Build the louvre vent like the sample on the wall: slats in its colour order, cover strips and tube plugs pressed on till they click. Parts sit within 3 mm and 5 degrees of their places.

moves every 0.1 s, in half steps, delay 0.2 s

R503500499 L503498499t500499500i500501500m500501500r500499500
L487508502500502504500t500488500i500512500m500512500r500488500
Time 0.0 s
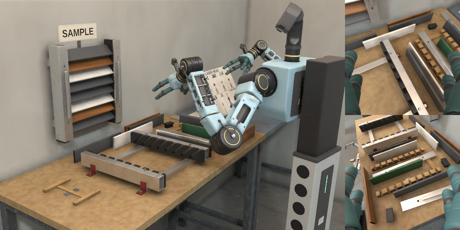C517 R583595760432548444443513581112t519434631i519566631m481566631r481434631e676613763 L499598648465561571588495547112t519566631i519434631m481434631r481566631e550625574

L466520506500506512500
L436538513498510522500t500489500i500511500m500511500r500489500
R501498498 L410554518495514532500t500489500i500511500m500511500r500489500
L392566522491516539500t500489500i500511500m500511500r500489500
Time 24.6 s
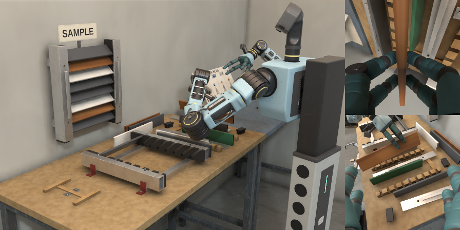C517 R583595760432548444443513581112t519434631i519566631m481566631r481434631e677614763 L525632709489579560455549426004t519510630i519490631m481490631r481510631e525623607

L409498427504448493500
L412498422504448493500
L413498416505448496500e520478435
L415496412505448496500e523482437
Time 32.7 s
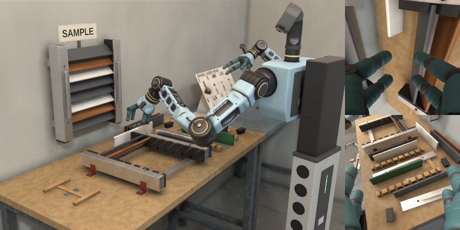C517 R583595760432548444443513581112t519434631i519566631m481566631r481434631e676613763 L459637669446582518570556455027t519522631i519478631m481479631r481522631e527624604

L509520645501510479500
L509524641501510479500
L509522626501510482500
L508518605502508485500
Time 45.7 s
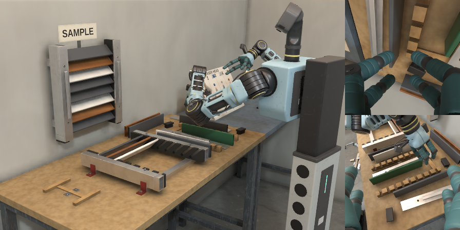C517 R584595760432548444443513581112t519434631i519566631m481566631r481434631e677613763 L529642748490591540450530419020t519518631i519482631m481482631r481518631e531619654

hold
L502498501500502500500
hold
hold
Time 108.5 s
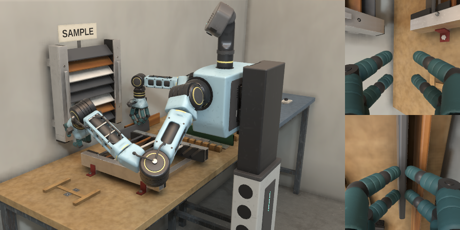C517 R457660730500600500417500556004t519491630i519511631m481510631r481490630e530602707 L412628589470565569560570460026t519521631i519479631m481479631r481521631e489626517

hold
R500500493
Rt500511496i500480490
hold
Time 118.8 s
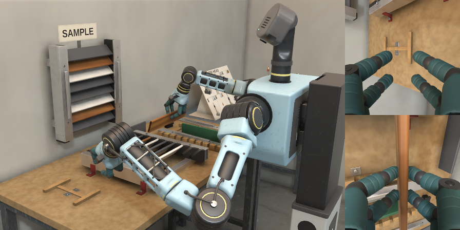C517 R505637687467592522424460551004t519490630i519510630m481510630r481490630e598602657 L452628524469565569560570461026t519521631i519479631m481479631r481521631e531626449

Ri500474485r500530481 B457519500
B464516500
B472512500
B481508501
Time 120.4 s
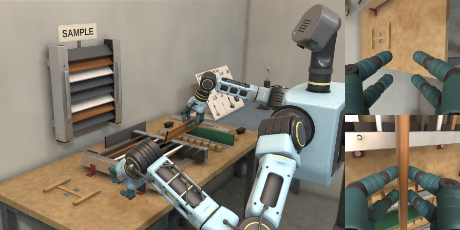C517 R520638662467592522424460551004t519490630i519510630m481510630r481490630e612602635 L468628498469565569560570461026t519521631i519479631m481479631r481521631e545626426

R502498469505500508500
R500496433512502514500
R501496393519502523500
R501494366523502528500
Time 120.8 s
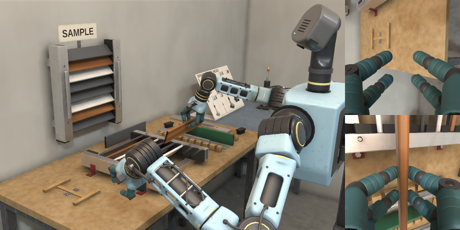C517 R520638659464590524425457550004t519490630i519510630m481510630r481490630e614603635 L468628498469565569560570461026t519521631i519479631m481479631r481521631e545626426

R499496350523502532500
R498496343524502533500
R498496343524502533500
R498496343526502534500e471538474
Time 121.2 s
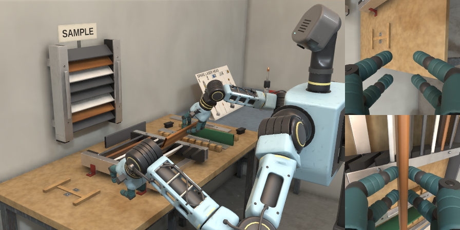C517 R519637637452580537434439544004t519490630i519510630m481510630r481490630e619609634 L468628498469565569560570461026t519521631i519479631m481479631r481521631e545626426

R499502350524502533500
R499512365521502531500
R500530402514502523500
R501544444
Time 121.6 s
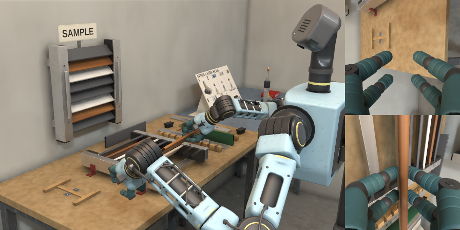C517 R518637614440564548446423535004t519490630i519510630m481510630r481490630e613615630 L468628498469565569560570461026t519521631i519479631m481479631r481521631e545626426

R503540476
hold
hold
hold
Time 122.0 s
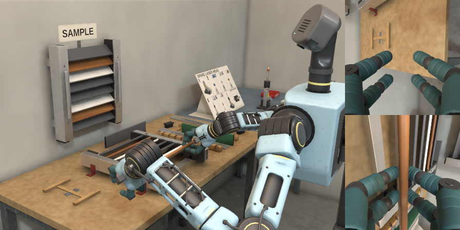C517 R518643607437559550451419533004t519490630i519510630m481510630r481490630e612620626 L468628498469565569560570461026t519521631i519479631m481479631r481521631e545626426

Rt500519491i500474486r500530480
hold
hold
hold
R503498502
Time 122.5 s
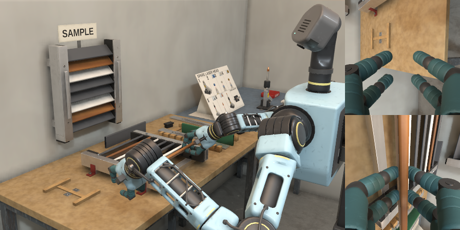C517 R518643607437559550451419533004t519490630i519510630m481510630r481490630e612620626 L468628498469565569560570461026t519521631i519479631m481479631r481521631e545626426

R502498504
hold
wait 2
R494508506498500499500
R487516511496500495500
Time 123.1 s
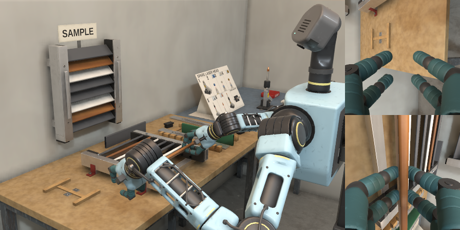C517 R518643607437559550451419533004t519490630i519510630m481510630r481490630e612620626 L468628498469565569560570461026t519521631i519479631m481479631r481521631e545626426

R483520513
R483520513
R485516510
R487514506
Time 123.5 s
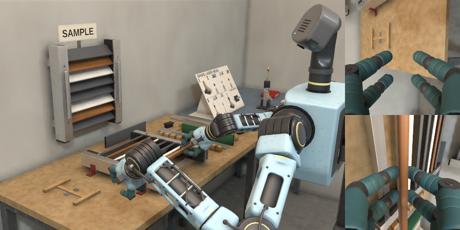C517 R515646609438561549449421534004t519490630i519510630m481510630r481490630e611620626 L468628498469565569560570461026t519521631i519479631m481479631r481521631e545626426

R489512503499498502500
R489512503496496502500
R490512506495494504500
R492514509493494503500e509494508
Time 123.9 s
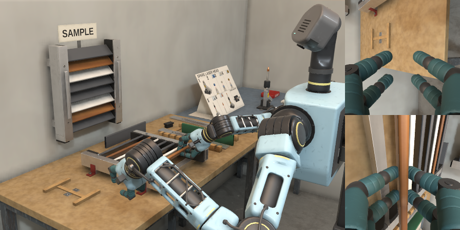C517 R512649610438561549449421534004t519490630i519510630m481510630r481490630e611621625 L468628498469565569560570461026t519521631i519479631m481479631r481521631e545626426

R489518514495494504500
R485522517495494504500
R478532522
R470540526
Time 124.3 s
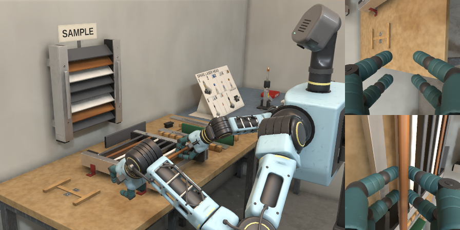C517 R510651611435561545449421535004t519490630i519510630m481510630r481490630e612620626 L468628498469565569560570461026t519521631i519479631m481479631r481521631e545626426

R469542525
R471538522
R477530519
R482524515
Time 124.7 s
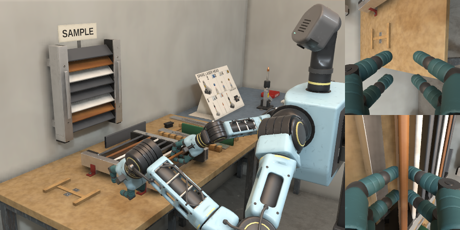C517 R505658615434561544449421535004t519490630i519510630m481510630r481490630e610622624 L468628498469565569560570461026t519521631i519479631m481479631r481521631e545626426

R489514510
hold
Rt500519490m500474485r500531479
hold
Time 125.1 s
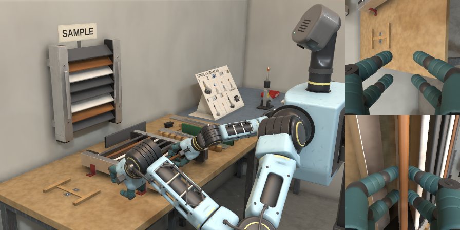C517 R502661617434561544449421535004t519490630i519510630m481510630r481490630e609622623 L468628498469565569560570461026t519521631i519479631m481479631r481521631e545626426

hold
Rt500515493i500480490m500480490r500524486
Rt500505498i500493497m500493497r500509496
Rt500499500i500501500m500501500r500499500
Rt500497500i500503500m500503500r500497500
Rt500495500i500505500m500505500r500495500
Rt500494500i500507500m500507500r500494500
R502500501t500495500
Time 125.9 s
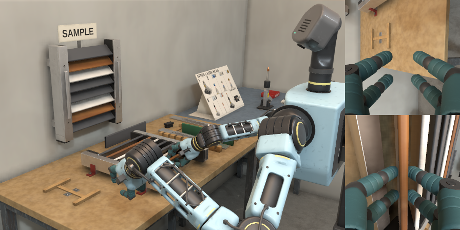C517 R502661617434561544449421535010t519486631i519513630m481513630r481486631e609622623 L468628498469565569560570461026t519521631i519479631m481479631r481521631e545626426

hold
R505496499
R517484491i500500501m500500501
R529468482
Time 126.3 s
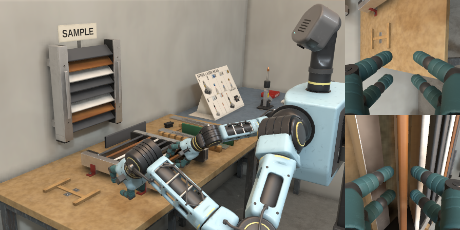C517 R502661617434561544449421535021t519481631i519519630m481519630r481482631e609622623 L468628498469565569560570461026t519521631i519479631m481479631r481521631e545626426

R543450474
R552434468t500498500i500503500m500502500r500497500e518484520
R552418468e513478522
R545404471e504472521
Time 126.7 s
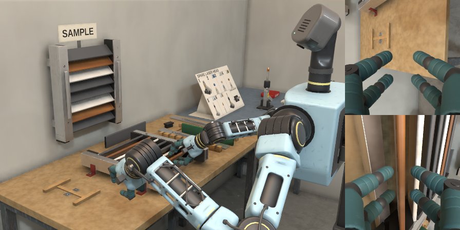C517 R508655614434561543449421535022t519481631i519519631m481519631r481481631e612621625 L468628498469565569560570461026t519521631i519479631m481479631r481521631e545626426

R531392479i500501500e493468516
R519386488m500501500e482462515
R509398496e478466510
R505416499
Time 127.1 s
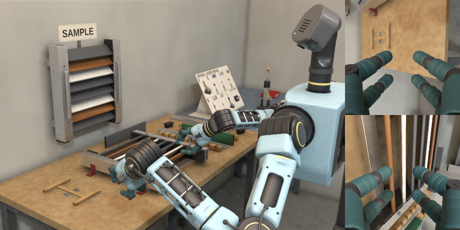C517 R513639610434561543449421535026t519479631i519521631m481520631r481479631e612617628 L468628498469565569560570461026t519521631i519479631m481479631r481521631e545626426

R503444499
hold
hold
hold
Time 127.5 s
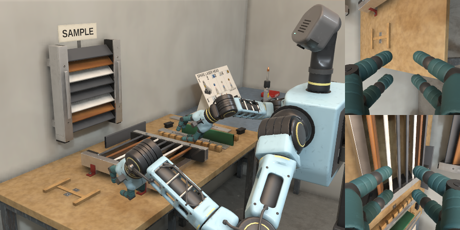C517 R513629610434561544449421535026t519479631i519521631m481521631r481479631e610613630 L468628498469565569560570461026t519521631i519479631m481479631r481521631e545626426

hold
hold
B502500500
B508499500
B517497500
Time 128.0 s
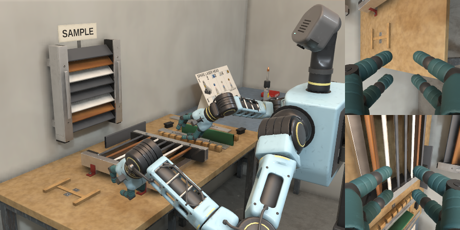C517 R513628610434561544449421535026t519479631i519521631m481521631r481479631e609613630 L468628498469565569560570461026t519521631i519479631m481479631r481521631e545626426

B526495500
B534494500
B541493499
B547491499
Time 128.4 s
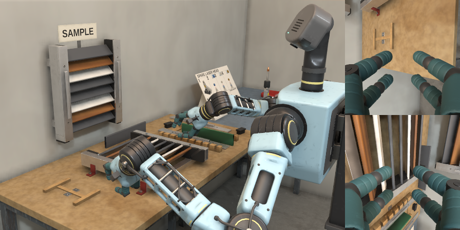C517 R506628617434561544450421535026t519479631i519521631m481521631r481479631e602613637 L461628505469565569560570461026t519521631i519479631m481479631r481521631e537626433

B552490499
B556490500
B559490500
B561489499
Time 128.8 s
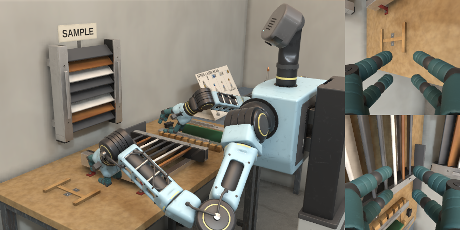C517 R490628632434561544450421535026t519479631i519521631m481521631r481479631e587613652 L445628521469565569560570461026t519521631i519479631m481479631r481521631e521626449

B561489499
B560490499
B557490500
B552491499
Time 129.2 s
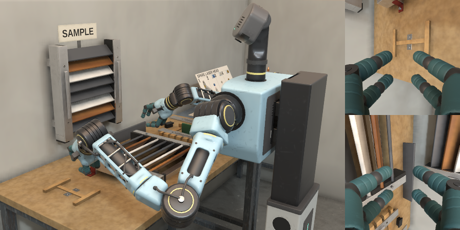C517 R472628651434561544449421535026t519479631i519521631m481521631r481479631e568613670 L425628540469565569560570461026t519521631i519479631m481479631r481521631e502626467

B547492499
B541493499
B534494500
B526495500
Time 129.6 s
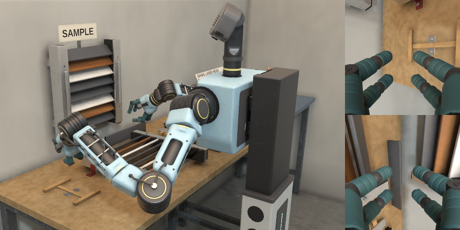C517 R457628666434561544450421535026t519479631i519521631m481521631r481479631e553613685 L410628554470565569560570460026t519521631i519479631m481479631r481521631e487626482

B518497500
B509498500
hold
hold
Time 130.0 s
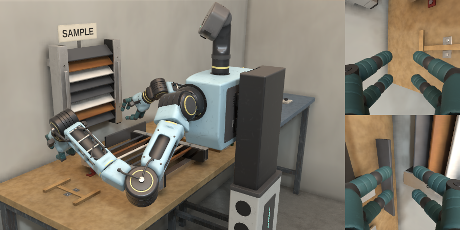C517 R451628672435561544450421535026t519479631i519521631m481521631r481479631e547613691 L404628560470565569560570460026t519521631i519479631m481479631r481521631e482626488

hold
hold
hold
hold
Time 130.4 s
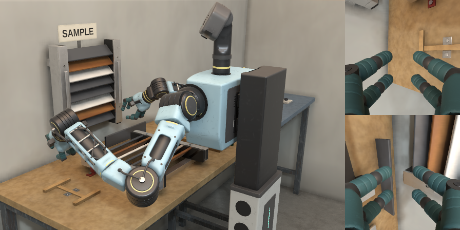C517 R451628671434561544450421535026t519479631i519521631m481521631r481479631e547613691 L405628560470565569560570461026t519521631i519479631m481479631r481521631e481626488

hold
hold
R527498509497500493500t500499500
R552498522491500488500
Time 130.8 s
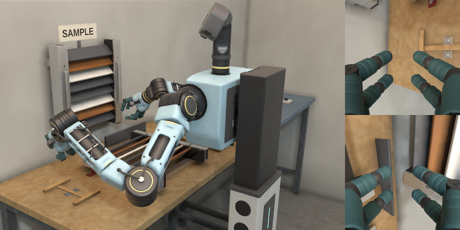C517 R451628671434561544450421535026t519479631i519521631m481521631r481479631e547613691 L405628560470565569560570460026t519521631i519479631m481479631r481521631e481626488

R587498538486500477500
R604500553481502470500
R588510576477502465500
R552524596476502462500
